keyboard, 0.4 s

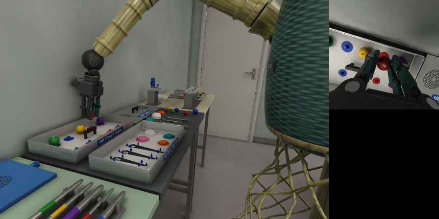R -319 240 803, -12 99 4, 33 0 94, 33. Base. Camera 320, 1 25 97, 100 -4 0

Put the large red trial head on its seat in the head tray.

> a1 f12 w1 x2
